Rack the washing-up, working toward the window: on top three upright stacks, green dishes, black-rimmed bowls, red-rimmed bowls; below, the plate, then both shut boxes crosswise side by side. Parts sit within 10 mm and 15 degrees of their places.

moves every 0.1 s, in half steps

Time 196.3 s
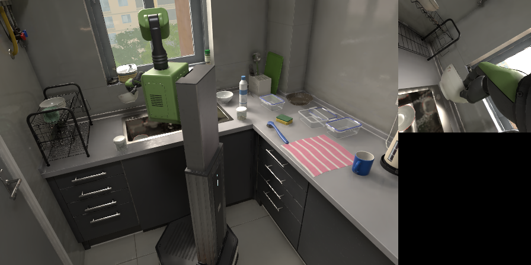C530 R377646651491585552419463546000t516544623i521556625m503555626r488549621e460657621

R415450466506474509500
R413452466507476507500
R413452466505476507500t497531482i498475487m502480487r500501501
R411452464505478509500
R411454464505478509500
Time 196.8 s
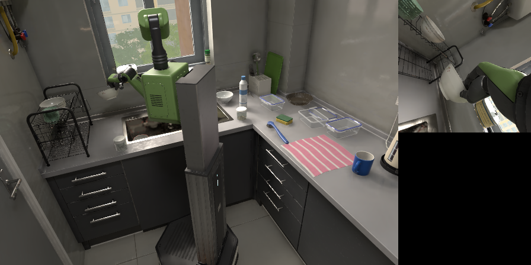C530 R352633642474581552414456526000t516544623i521555625m504555626r488549621e433659609

R411456466505480509500
R411456466505480509500r500499500
R409458463502482511500
R407460463502482511500
R407462465503484509500r499503501
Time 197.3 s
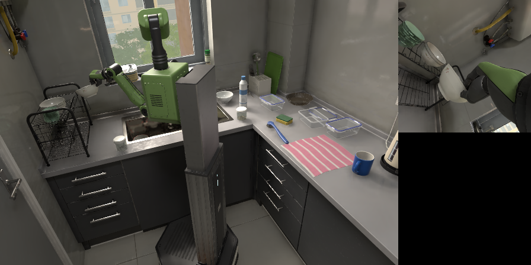C530 R327622634459578548414449509000t515544623i521555625m504556626r488549621e412652598

R405466465503484509500t498530483i499477487r500498499
R405470465502486511500
R405474465502486511500
R403482464502486511500
R401492464502488513500t500530483m501479486r500501500
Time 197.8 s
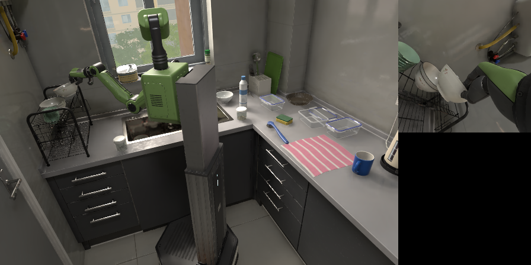C530 R300614625448573544417444497000t513544623i520554624m504556626r488547620e398640589

R407508465502490513500
R416526469502492513500
R437538477502494511500t501530484m501478486r501498499
R464540485501498508500
R487530494
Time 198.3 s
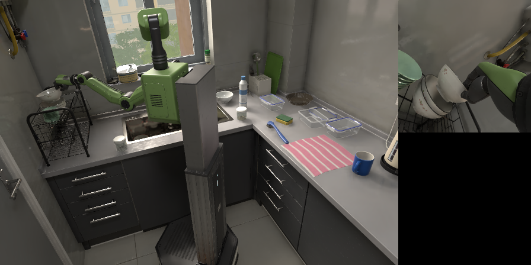C530 R281621618439568541423437490000t513543623i520554624m504556626r488546620e392634584

R498514498499500504500
hold
hold
R500500498499500506500
R501504496498500510500
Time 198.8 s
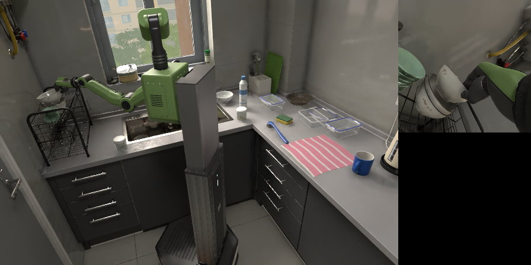C530 R280623617438567541424435490000t513543623i520554624m505556626r489546619e393635584

R503512494497502516500t503530484i500478489m501478485r500499500
R503520492496502520500
R503530492497502518500
R503536492498500514500i500478488m501477485r499502501
R503532494
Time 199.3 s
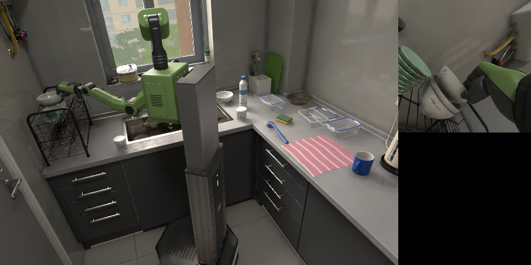C530 R280629616430559540433426493000t513543623i520554624m504556626r488545620e397642582

R500522498499500504500
R500514500
R502514498
R502508498
hold
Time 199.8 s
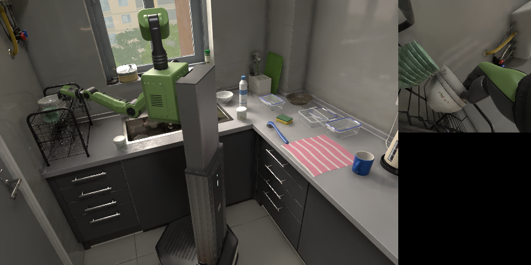C530 R280634616429558540434425493000t513543623i520554624m505556626r488547620e398644581

hold
R500498498500500500500t502523489i499484492m500483491r500501500
Rt501508497i500494498m500494497
Rt500499500i501500500m501501500
Rt501498500i502501500m501502500r500502500
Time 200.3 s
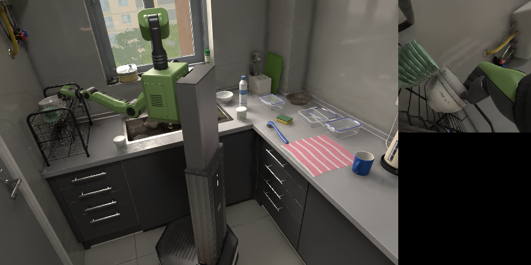C530 R280634616429559540434425493000t513542623i520556625m505557627r488548620e398644581

Rt501497500i501502499m500503499r500503500
Rt501497499i501503499m500504499r500505500
Rt502490501i501510500m500508499r500513501
Rt502487501m499506499
Rt503487502i500505501r500511501
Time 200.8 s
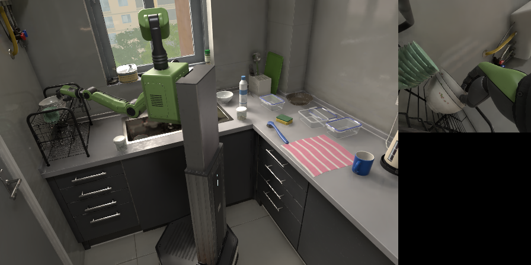C530 R280633616429558540435425493017t514533623i521565625m505565625r488560621e398644581

Rt502492501i500500501m499500500
Rt500500501
Rt499503500
Rr500501500
R502496500500500498500
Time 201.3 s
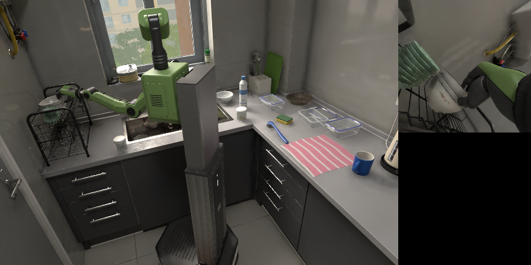C530 R280634616429558540434425493022t515528625i521565626m504565625r488565622e398644581

R502492498
R508492499
R516496499
R520502500
R518504501
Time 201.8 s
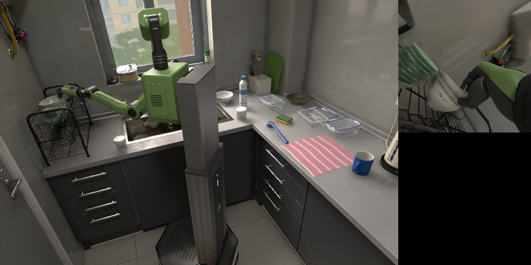C530 R283633615430559540434425493022t515528624i521565626m504565625r488566622e400646581

R510508500
R504514501498500500500
R500512500
R500508500500500500500
hold
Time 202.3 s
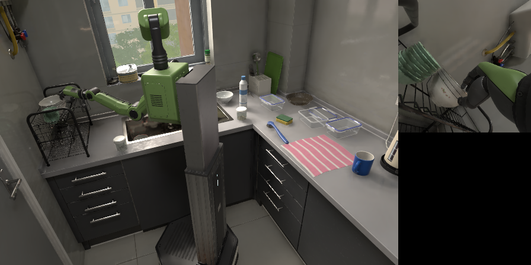C530 R285636616430559540434425494022t515528624i521565626m504565625r488566622e401648580

hold
R502490500
R504480501
R506468501
R508464499
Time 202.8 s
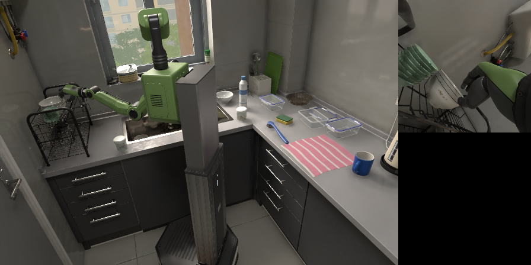C530 R285632616430559540434425494022t515528624i521565626m504565625r488566622e401647581

R508466499
R506476499
R502488500
hold
R500500500
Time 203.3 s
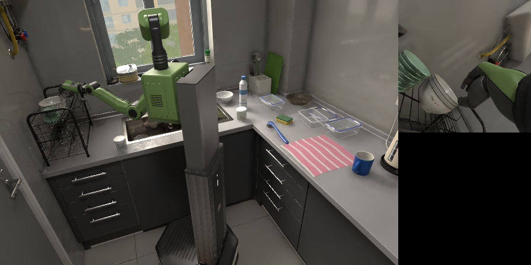C530 R287627616430559540434425494022t515528624i521565626m504565625r488566622e400646581

hold
E502500
E518498
E548496
E582493
E607492
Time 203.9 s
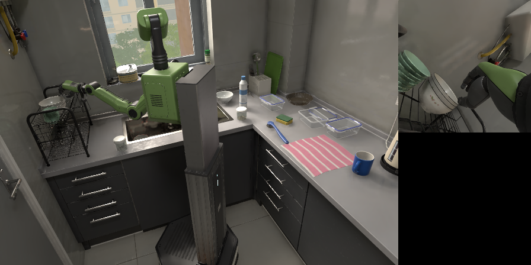C530 R287627616430559540434425494022t515528624i521565626m504565625r488566622e400647581

E615491
E603492
E573494
hold
hold
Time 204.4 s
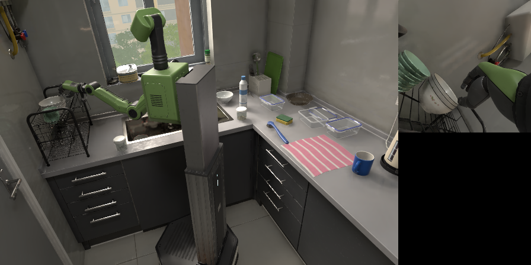C530 R287627616430559540434425494022t515528624i521565626m504565625r488566622e400647581

hold
hold
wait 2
R501500501i500501500
R512506508499502499500
R526514517495504497500
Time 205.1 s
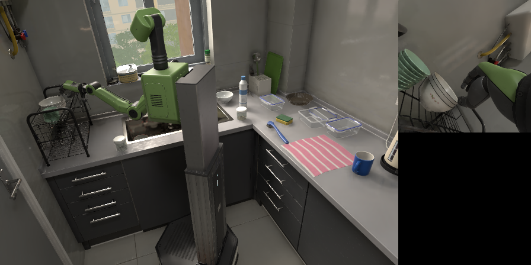C530 R288628617431560540433426495022t515528624i521566626m504565625r488566622e401647581

R544530528490506492500
R556542536488508489500
R563558543487510485500
R563566546487512485500
R560572546488512484500
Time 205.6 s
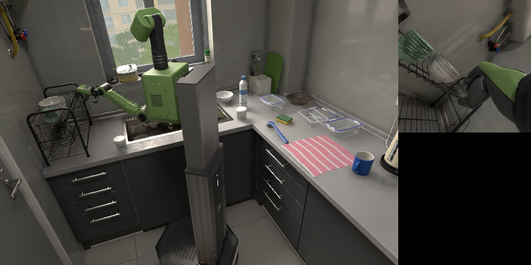C530 R304642627441572538425434509023t515528624i521566626m504565625r488566622e411656587

R559574544491512484500
R557576543491512484500
R557576540491512484500
R557576540491512484500
R559578541492512485500
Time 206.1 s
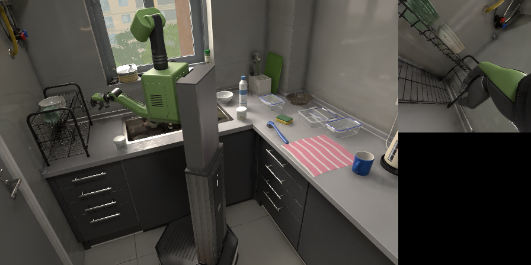C530 R320663638456582537418447523022t515528624i521566626m504565625r488566622e424662593

R559578541492512485500
R559576539491512484500
R560574537490514482500
R562576536488514484500
R565576533488516484500
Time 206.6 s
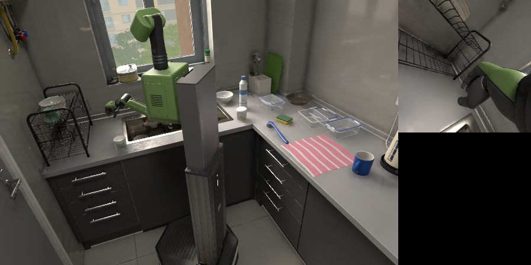C530 R337684647473591533415462537022t515528624i521566626m504565625r488566622e437666599

R566574532487516482500
R566572532487518482500
R566574529487518485500
R567574526486520488500
R569576526485522489500
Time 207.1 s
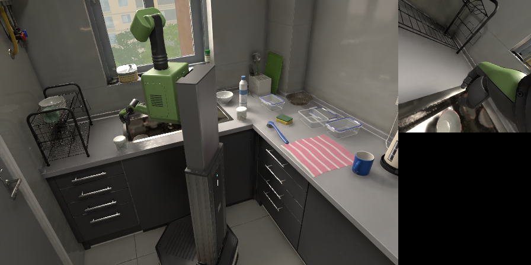C530 R356705655491597524420479556022t515528624i521566626m504565625r488566622e447667602

R567576523485522492500
R565578522485522495500
R561582520486524499500
R558586520486522502500
R550584520487520504500
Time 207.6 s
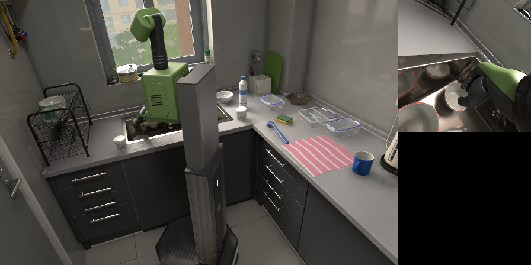C530 R372727660497599511433489573022t515528624i521566626m504565625r488566622e455668604

R540580515490516504500
R523562511493510504500
R510542508
R503520506499502501500
hold
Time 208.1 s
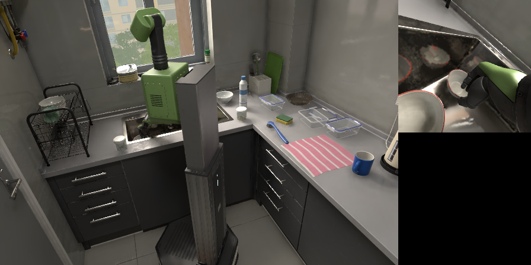C530 R377739662495600507438492578022t515528624i521566626m504565625r488566622e454668604

hold
hold
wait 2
R499508501500498500500
R497520503
R494534505500496500500
